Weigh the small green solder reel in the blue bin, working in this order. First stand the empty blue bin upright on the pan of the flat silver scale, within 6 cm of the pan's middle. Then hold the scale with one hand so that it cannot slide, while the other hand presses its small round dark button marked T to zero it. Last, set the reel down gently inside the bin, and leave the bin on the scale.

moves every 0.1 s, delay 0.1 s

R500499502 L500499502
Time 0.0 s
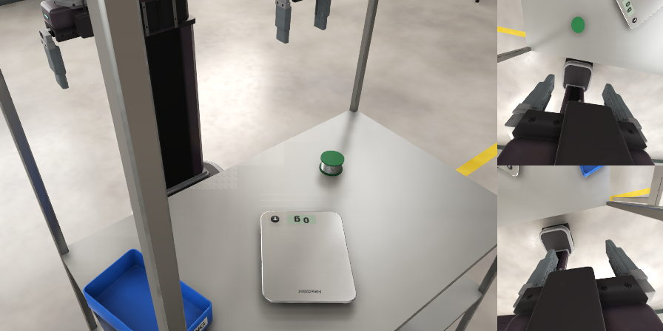C541 R433604430500600500421500439094e426499482 L527607481500600500421500439094e512506533

R500500502 L500501502
R500505502e500506499 L500505501e500507499
R501511501e500513500 L500511501e500513500
R501516501e500519500 L500517502e500519500
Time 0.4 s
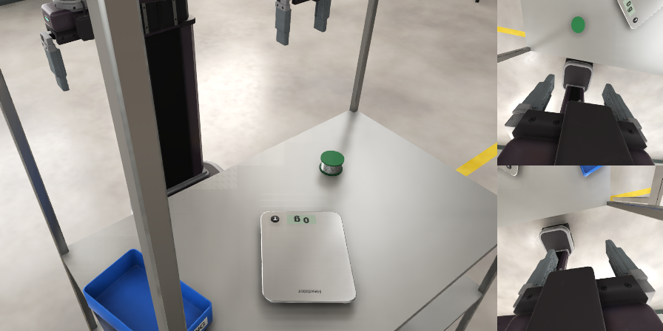C541 R433606430500600501421501439094e426500481 L527609481500600500421500439094e512507532

R500521501e500522499 L500521502e501522499
R500525502e500524497 L501525501e501524498
R500525502e501523498 L500525501e501524498
R500521502e500522499 L500522501e500522499
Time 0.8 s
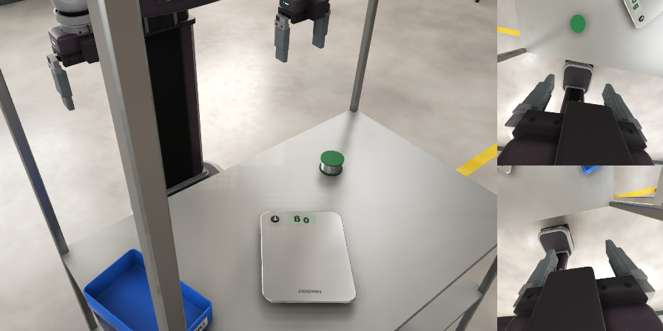C541 R433616430500600501421501439094e426509481 L527620481500600501421500439094e512516532

R500519502e500521500 L500520502e500521500
R500519501e500521500 L500520502e500521500
R500520501e500522499 L500520502e500521500
R501520501e500522499 L500520501e500521500
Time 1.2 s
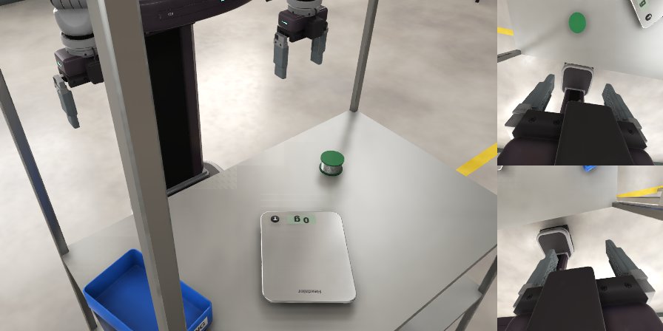C541 R433625430500600501421501439094e426518481 L527629481500600500421500439094e512525532

R501520501e501521499 L501520501e501522500
R500520502e500521500 L501520501e501521500
R500519502e500521500 L500519502e500521500
R500519501e500521500 L500520502e500521500
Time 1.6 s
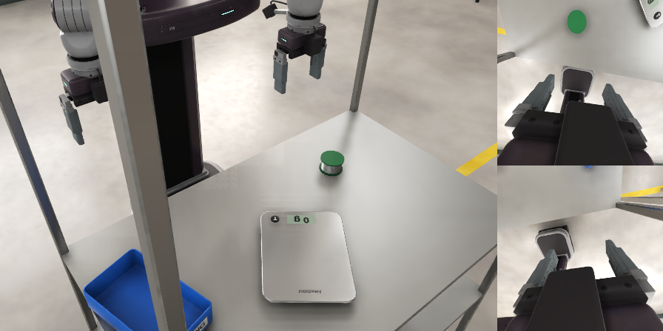C541 R433634430500600501421501439094e426528481 L527638481500600501421500439094e512534532

R500520501e500521500 L500520501e500521500
R500520501e500521500 L500520501e500521499
R500518502e500520500 L500518501e500520500
R500516502e500519501 L500517502e500519501
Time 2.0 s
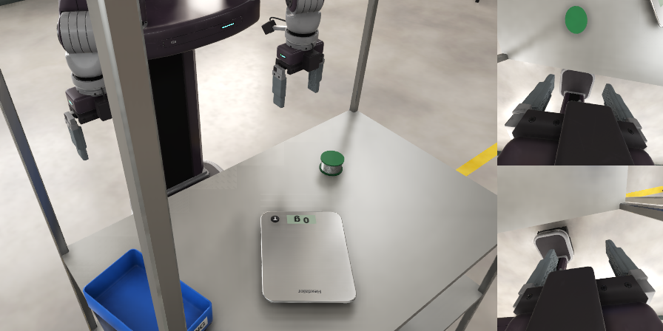C541 R433643430500600501421501439094e426537480 L527647481500600501421500439094e512543532

R500513502e500518502 L500514502e500518502
R500509501e500513502 L500509501e500513502
hold
hold
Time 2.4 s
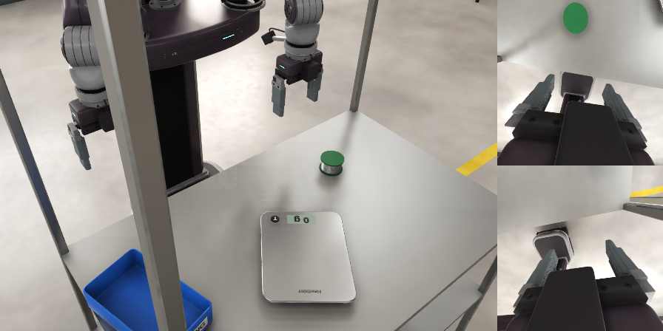C541 R433649430500600501421501439094e426544481 L527652481500600500421500439094e512550533

hold
hold
hold
R503500497499499499500
R507501490497498498492
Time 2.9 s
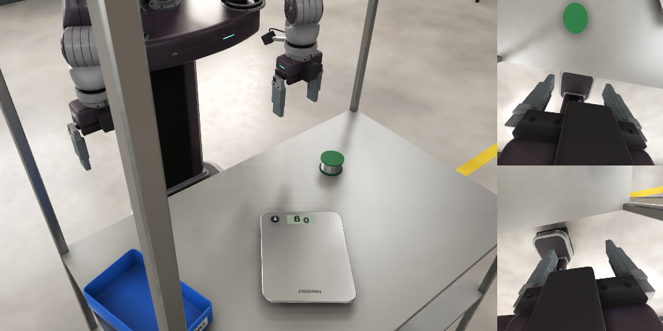C541 R433649430500600500421501439094e426544481 L527652481500600500421500439094e512550533

R513504479495497496500
R518506470492496494492
R523507462490495493500
R525508457490494492492
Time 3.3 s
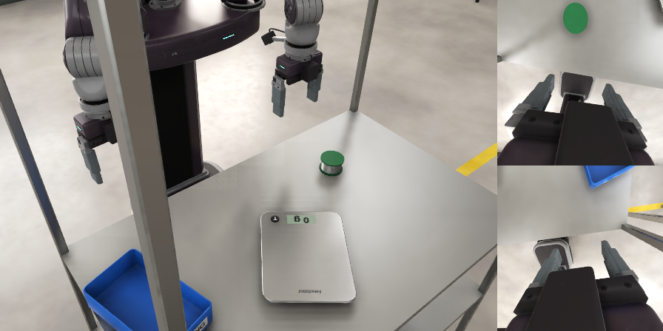C541 R440651419507599492424501435079e427547477 L527652481500600500421500439094e512551533

R526508455489493491500
R527508455489493490493
R527507456489494489500
R527507456489494489492
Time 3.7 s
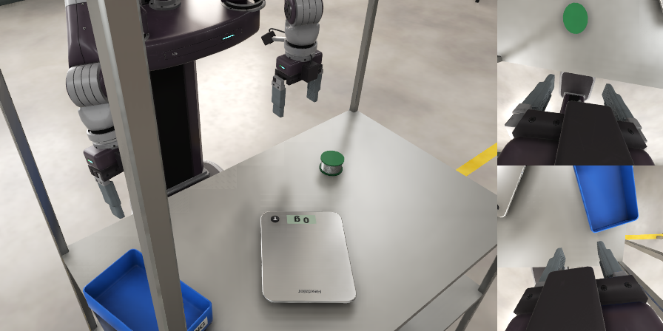C541 R451655400521596480431501428064e430557468 L527652481500600500421500439094e512550533

R527509456489494489500
R526511458490494490497
R521517465492495491500
R516521475493496493500
